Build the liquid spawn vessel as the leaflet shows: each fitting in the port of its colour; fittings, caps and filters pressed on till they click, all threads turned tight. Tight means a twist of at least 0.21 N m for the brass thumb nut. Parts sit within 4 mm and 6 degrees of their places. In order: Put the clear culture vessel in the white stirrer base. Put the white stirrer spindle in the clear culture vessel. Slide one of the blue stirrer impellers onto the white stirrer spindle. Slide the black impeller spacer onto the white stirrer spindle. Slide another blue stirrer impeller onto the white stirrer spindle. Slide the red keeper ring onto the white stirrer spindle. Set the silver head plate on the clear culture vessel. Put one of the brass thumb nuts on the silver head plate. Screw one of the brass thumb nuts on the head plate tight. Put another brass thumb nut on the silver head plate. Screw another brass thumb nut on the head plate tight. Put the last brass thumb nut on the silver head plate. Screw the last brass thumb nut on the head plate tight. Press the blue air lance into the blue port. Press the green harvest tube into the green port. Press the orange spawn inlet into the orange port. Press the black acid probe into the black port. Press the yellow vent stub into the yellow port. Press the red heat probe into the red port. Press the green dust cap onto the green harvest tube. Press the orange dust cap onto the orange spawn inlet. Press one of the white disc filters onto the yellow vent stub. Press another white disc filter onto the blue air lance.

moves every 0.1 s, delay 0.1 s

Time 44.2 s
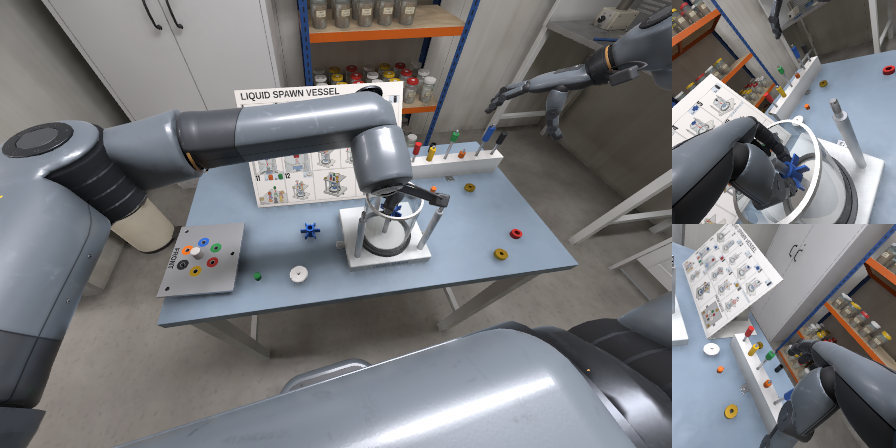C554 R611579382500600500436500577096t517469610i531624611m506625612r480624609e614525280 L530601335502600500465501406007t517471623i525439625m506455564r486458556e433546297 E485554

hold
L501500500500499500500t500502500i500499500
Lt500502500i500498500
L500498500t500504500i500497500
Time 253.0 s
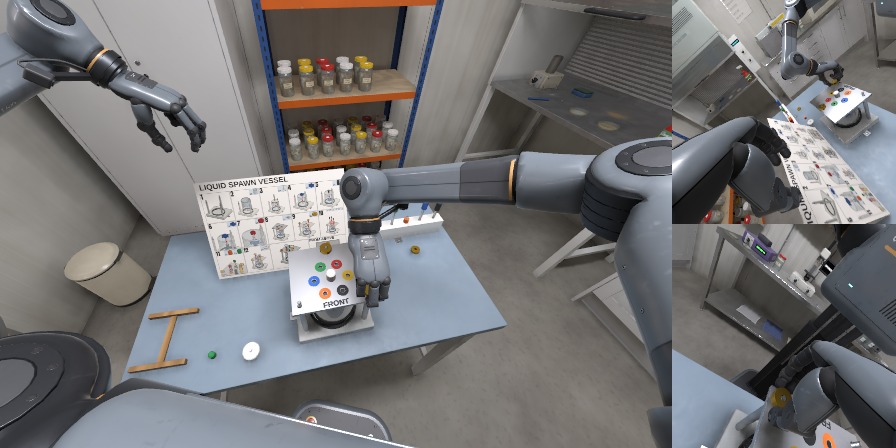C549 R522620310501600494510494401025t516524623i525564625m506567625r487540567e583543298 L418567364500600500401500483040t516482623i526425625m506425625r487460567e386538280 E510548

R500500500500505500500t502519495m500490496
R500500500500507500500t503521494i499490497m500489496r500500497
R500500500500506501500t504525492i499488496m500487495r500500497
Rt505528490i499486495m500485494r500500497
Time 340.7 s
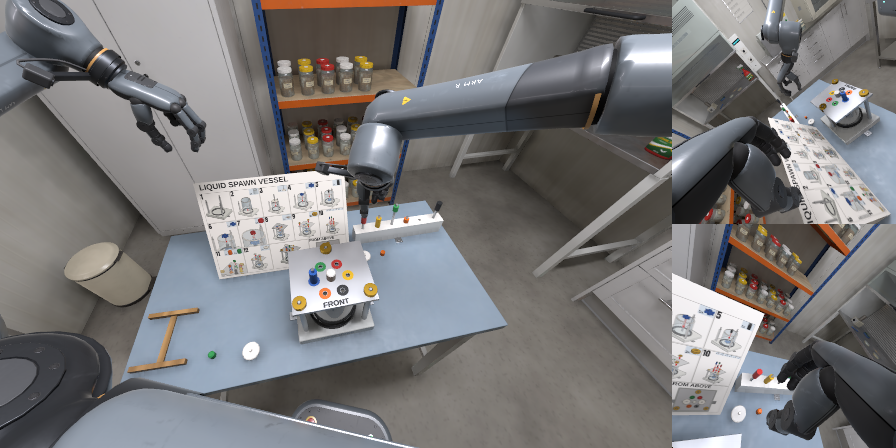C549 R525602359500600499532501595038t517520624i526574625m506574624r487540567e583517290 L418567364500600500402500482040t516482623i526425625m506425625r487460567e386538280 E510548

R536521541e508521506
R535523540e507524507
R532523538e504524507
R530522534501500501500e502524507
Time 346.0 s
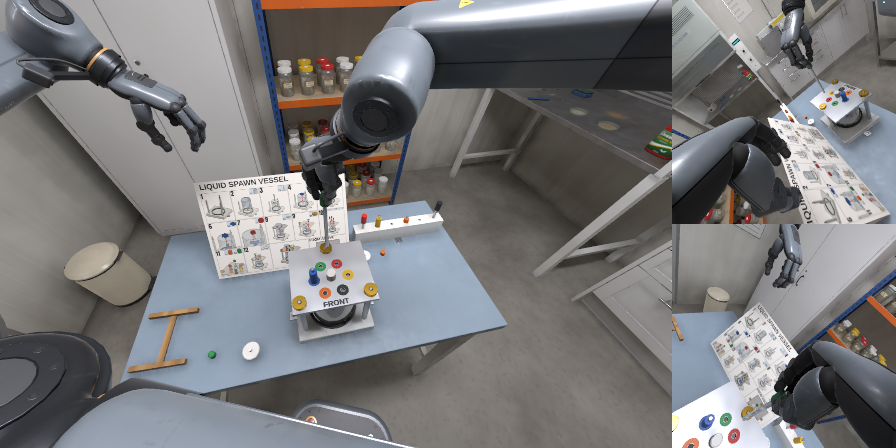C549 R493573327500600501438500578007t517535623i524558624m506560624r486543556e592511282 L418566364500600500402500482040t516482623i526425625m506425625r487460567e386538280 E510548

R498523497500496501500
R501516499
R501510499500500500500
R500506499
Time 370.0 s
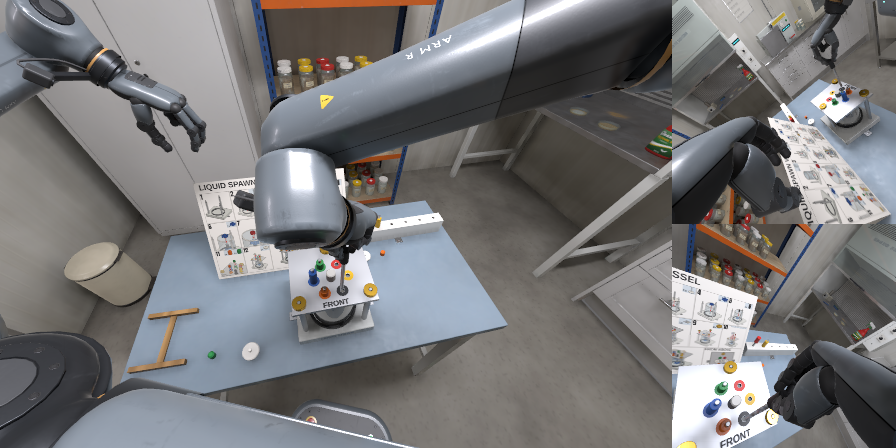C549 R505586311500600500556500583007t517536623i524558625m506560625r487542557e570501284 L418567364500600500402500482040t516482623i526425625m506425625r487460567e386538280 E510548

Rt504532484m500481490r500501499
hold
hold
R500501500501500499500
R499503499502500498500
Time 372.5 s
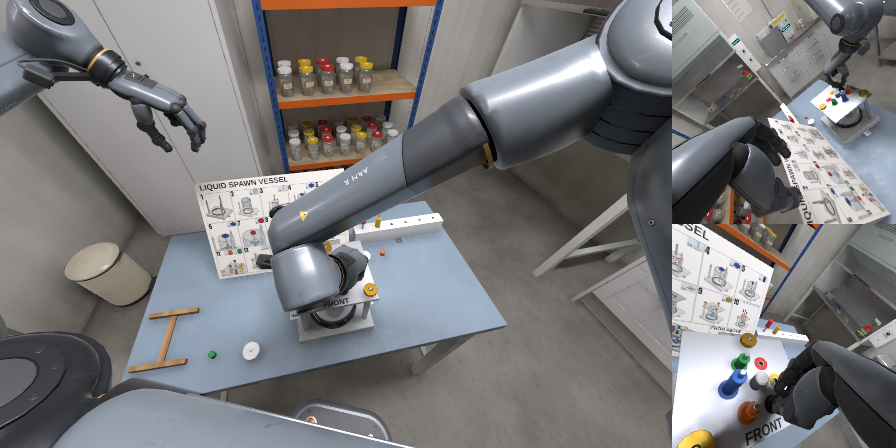C549 R504616312502600504556496583006t516535623i524557624m506560624r486543556e556513295 L418566364500600500402500482040t516482623i526425625m506425625r487460567e386538281 E510548

R501518500
hold
hold
R501511501
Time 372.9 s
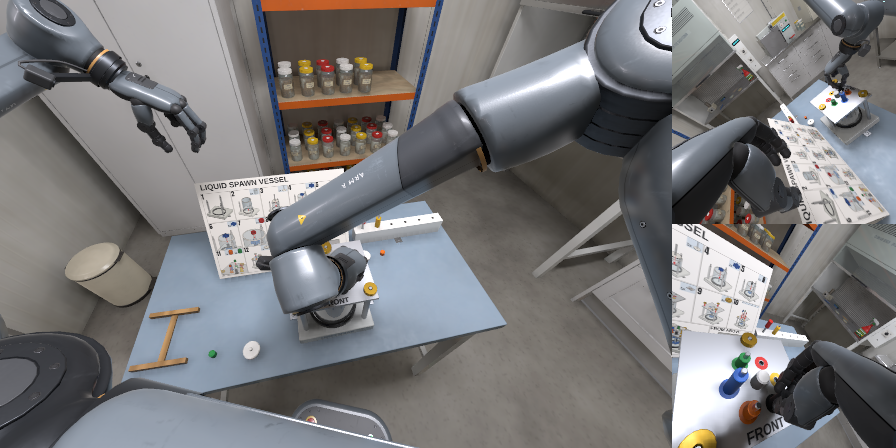C549 R504616312502600504556495583006t516536623i524557624m506561624r486543556e556514295 L418566364500600500402500482040t516482623i526425625m506425625r487460567e386538281 E510548

R501504501
R501500501
R501497501
R501497500
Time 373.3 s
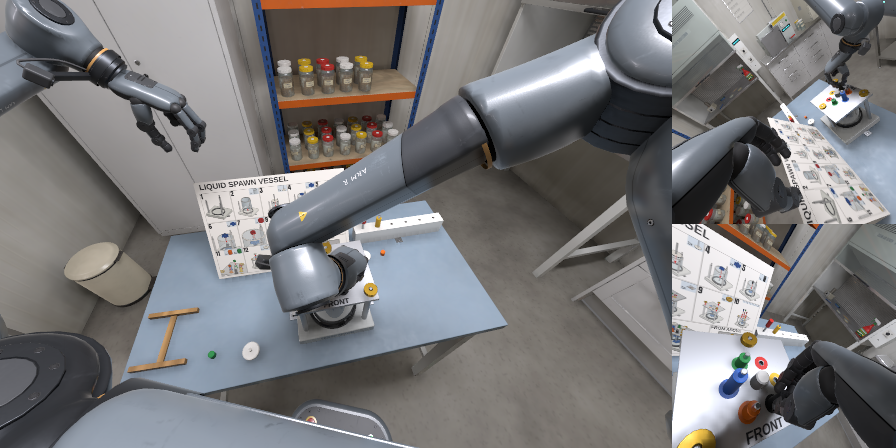C549 R504615311502600502556497583007t516535623i524557624m506560624r486543556e557513293 L418566364500600500402500482040t516482623i526425625m506425625r487460567e386538280 E510548

hold
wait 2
R501499501500499500500t504526489i499487495m500486494
R501500500500498500500t501509497i500496498m500495498
Rt500499500i500501500m500501500
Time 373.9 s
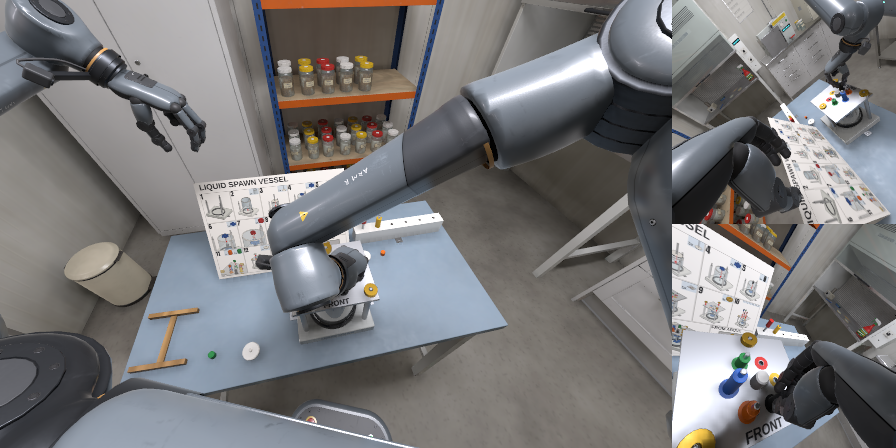C549 R504615311502600503555497584007t516535623i524558624m506561625r486543556e557513294 L418566364500600500402500482040t516482623i526425625m506425625r487460567e386538280 E510548

Ri500501500
Rt500499500i500502500m500502500
R501498500t500499500i500502500m500502500
R501490500t500495500i501506500m500506500r500499502
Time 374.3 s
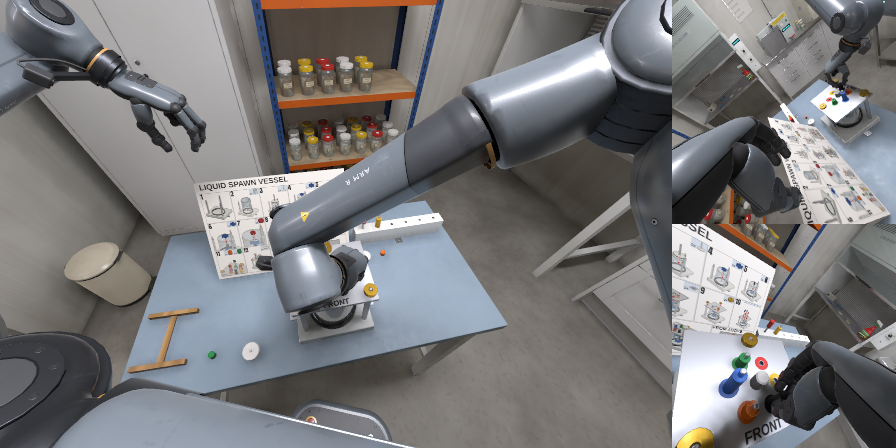C549 R504615311502600503554497584012t516532624i525560624m506563625r486543556e558512293 L418567364500600500402500482040t516482623i526425625m506425625r487460567e386538280 E510548

R501480501t500488500i501512500m500511500r500499505
R502468505499500501500t500487500i501513500m500511500r500499505
R505461512497499502500t500492500m500506500r500499505
R513468529498497502500r500499505
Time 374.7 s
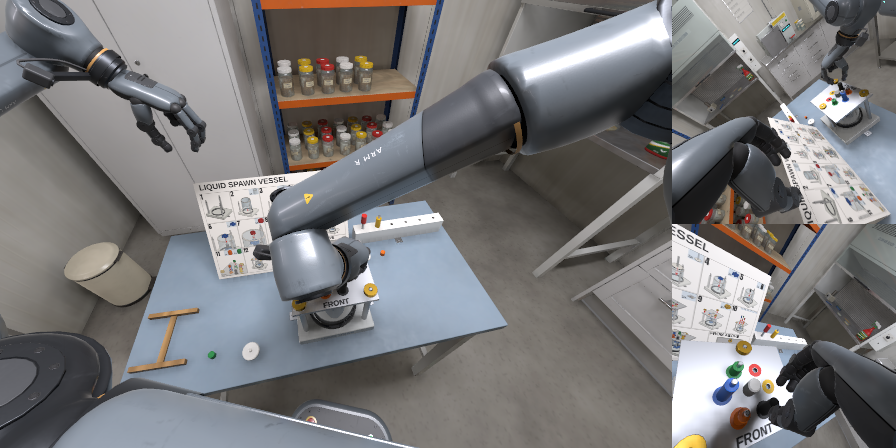C549 R505604313501600502554498584036t516521624i526572624m506574625r487542561e566507289 L418567364500600500402500482040t516482623i526425625m506425625r487460567e386538280 E510548

R520483545499496501500i500501500r500499505e529497491
R524499553500495500500
R524510554500495500500
R523518553500495500500
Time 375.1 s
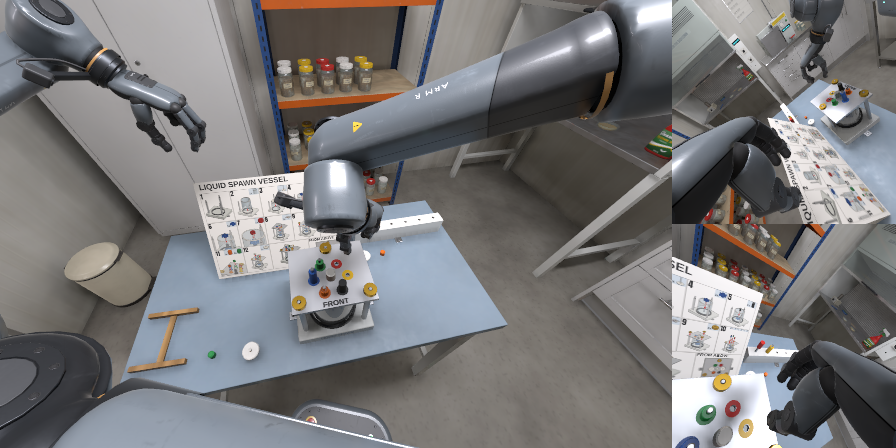C549 R513598332500600500549500587038t516519624i526574624m506574625r487541566e576509288 L418566364500600500402500482040t516482623i526425625m506425625r487460567e386538280 E510548

R522523550501495500500
R522526549501496500500
R522528549501496501500
R522530548501496501500
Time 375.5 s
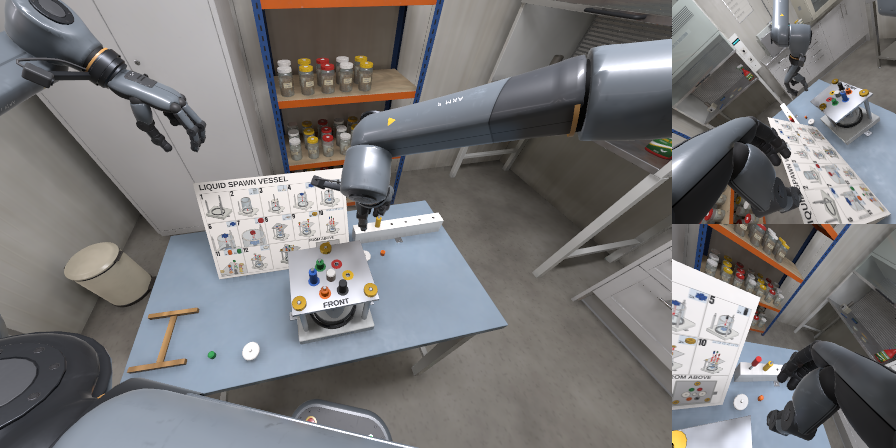C549 R525610357500600500542500591038t516519624i526574624m506574625r487541566e580519293 L418566364500600500402500482040t516482623i526425625m506425625r487460567e386538280 E510548

R521532547501495500500
R519533545501495500500
R516531540501496501500
R513526531501497501500
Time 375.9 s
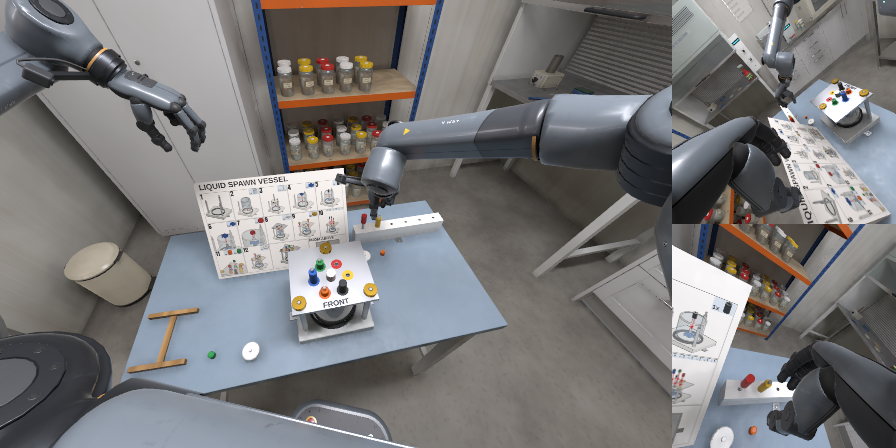C549 R534623377500600499536500593038t516519624i526574624m506574625r487541566e579533297 L418566364500600500402500482040t516482623i526425625m506425625r487460567e386538280 E510548

R509521523501497500500
R505515515
R503510509501499500500
R501507505
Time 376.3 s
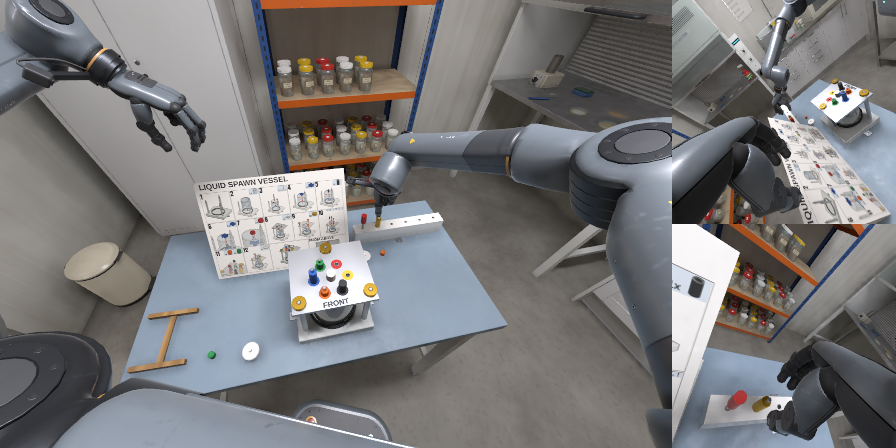C549 R537630384500600500533500594038t516519624i526574624m506574625r487541566e578541299 L418566364500600500402500482040t516482623i526425625m506425625r487460567e386538280 E510548

R500505502501499501500
hold
R500501500500500500500
R500500500
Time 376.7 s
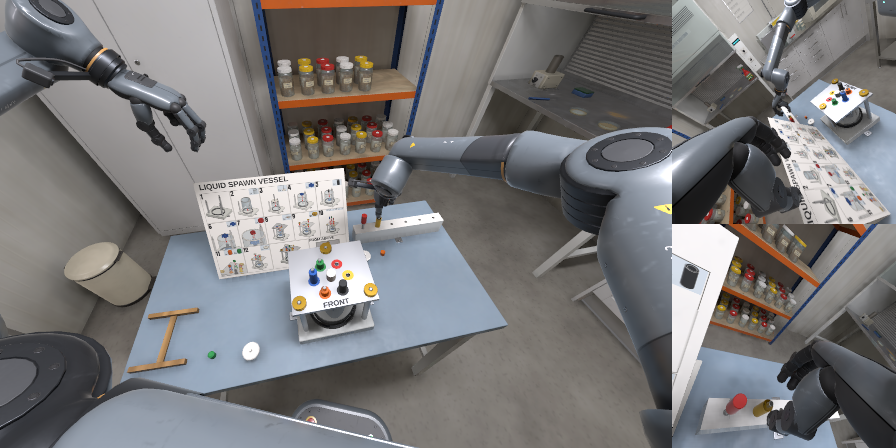C549 R537631385500600500532500595038t516519624i526574624m506574625r487541566e577542300 L418566364500600500402500482040t516482623i526425625m506425625r487460567e386538280 E510548

hold
R500501499t501503500i500498500m500497500
R500506500t501506500i500496500m500495500
R500512500m500495500
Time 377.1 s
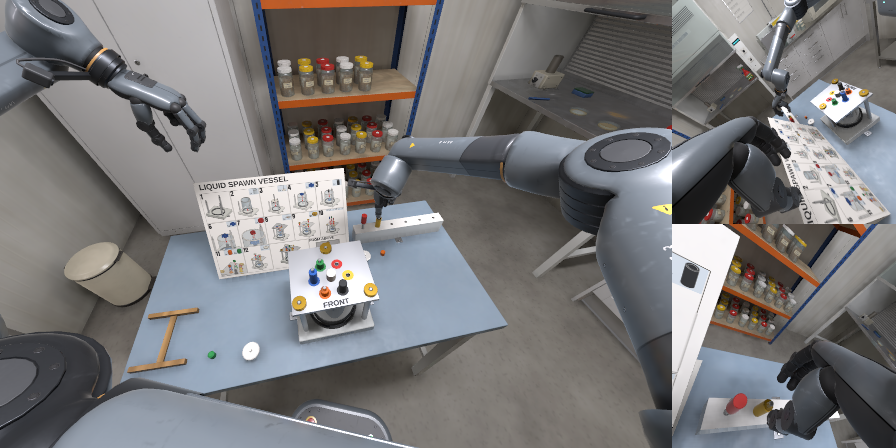C549 R537632385500600500532500595033t517522624i526572624m506572625r487541566e577542300 L418566364500600500402500482040t516482623i526425625m506425625r487460567e386538280 E510548

R499517499t500505500i500496500m500495500
R500518500t500504500i500496500m500495500
R500517500t500504500i500496500m500495500
R500514499t500504500i500496500m500495500
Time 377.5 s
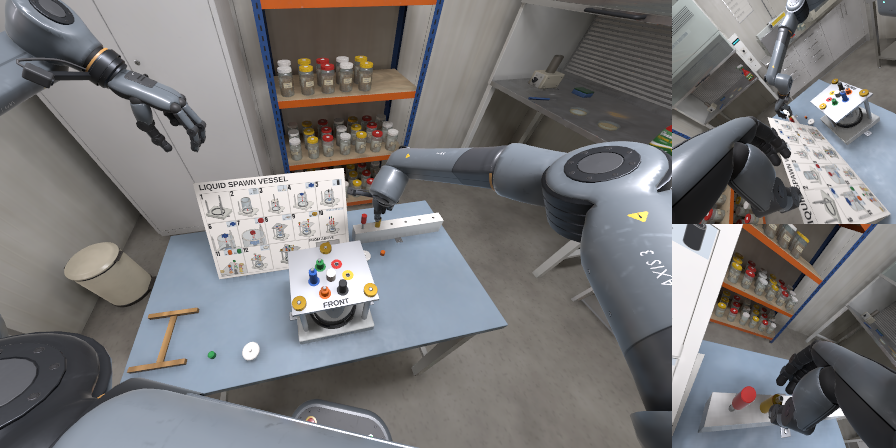C549 R537640385500600500532500595022t517527624i525567624m506565625r487541566e575547300 L418566364500600500402500482040t516482623i526425625m506425625r487460567e386538280 E510548

R500508500t500504500i500496500m500495500
Rt500504500i500496500m500495500
Rt500504500i500496500m500494500
Rt499500500i500496500m500499500
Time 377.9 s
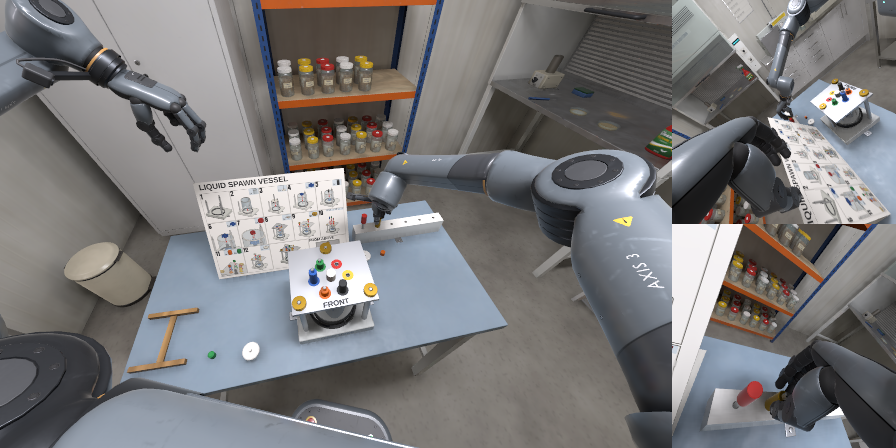C549 R537642385500600500532500595013t517531624i525562624m506560625r487541566e575549301 L418566364500600500402500482040t516482623i526425625m506425625r487460567e386538280 E510548

Ri500496500
Ri500496500
Ri500496500
Ri500495500
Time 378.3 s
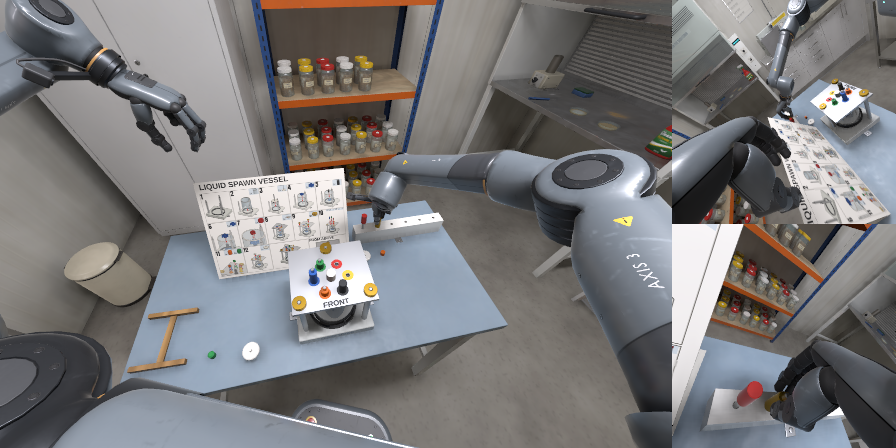C549 R537642385500600500532500595013t516530624i524558625m506561625r487541566e575548301 L418566364500600500402500482040t516482623i526425625m506425625r487460567e386538280 E510548

Rt500503499i500499500m500498499
R500498499t502516495i500495497m500492496r500500499
R501491500t504529489i499489495m500487494r500500497
R500481499t504531487i499486494m500485493e501485500
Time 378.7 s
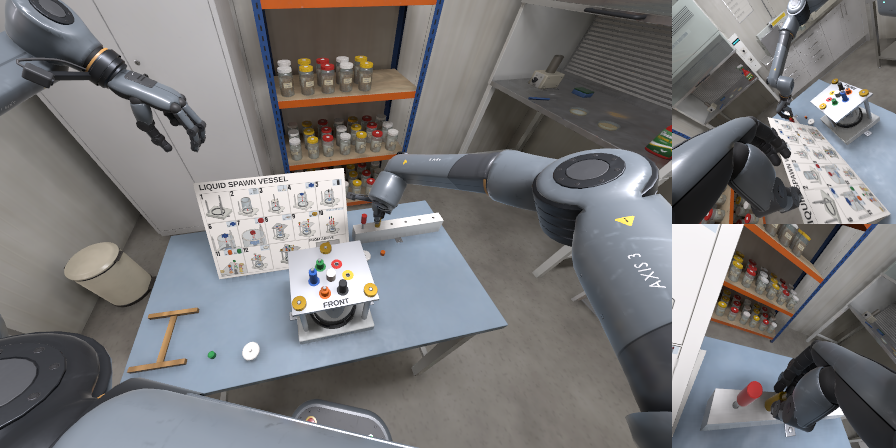C549 R537640385500600500532500595008t517533623i524557624m506559624r487541565e575547300 L418566364500600500402500482040t516482623i526425625m506425625r487460567e386538280 E510548

R498470495500503500500t503524491i499488495m500488494r500500497
R496462489500507500500m500487494r500500497
R490459477499510500500t503524491i499487495
R485459466499513500500t503528488i499485494m500485493r500500497
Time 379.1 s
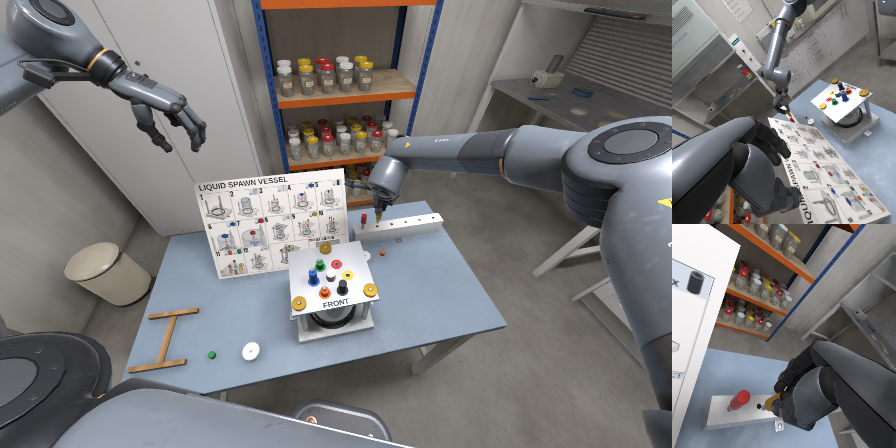C549 R534626380500600500541500591008t517534623i524557624m506559624r487541561e577535299 L418567364500600500402500482040t516482623i526425625m506425625r487460567e386538280 E510548

R482462460499514499500t504531486i499484493m500483492
R480464457499514499500t504532485i499483492m500482491r500501497
R480466455500514499500
R479468454500514499500r500501498
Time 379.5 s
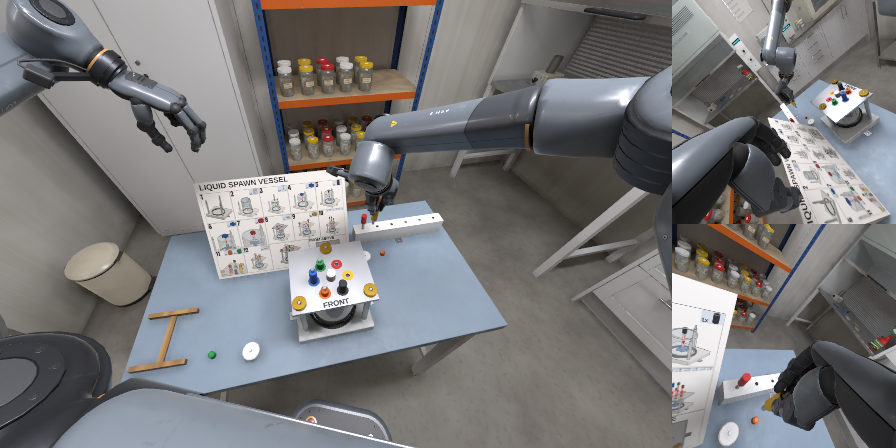C549 R525608359500600501561499579007t517534623i524556624m506559625r487542558e576521295 L418567364500600500402500482040t516482623i526425625m506425625r487460567e386538280 E510548

R479470453499514500500
R478472451499515500500
R478476450499516499500
R477481450499516499500e480484495
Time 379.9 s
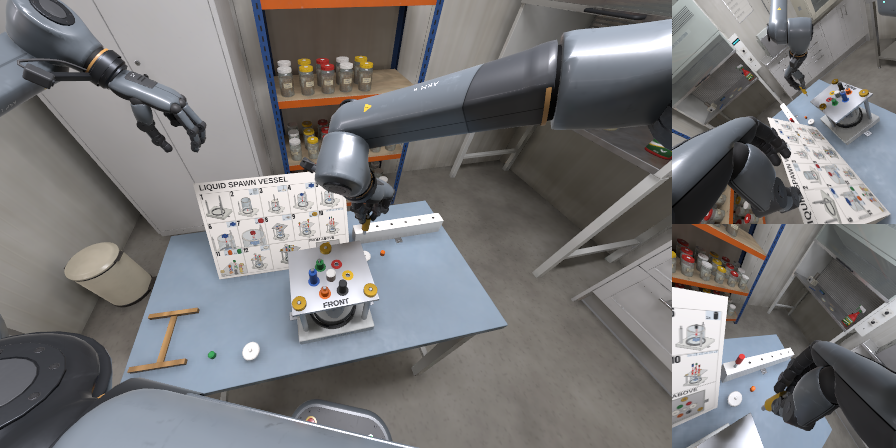C549 R517598340500600501575499566007t517534623i524556624m506559625r487542557e571512291 L418567364500600500402500482040t516482623i526425625m506425625r487460567e386538280 E510548

R478490451499516500500e478490498
R480500455499516500500e478497501
R486511469499513500500
R492519484499508500500
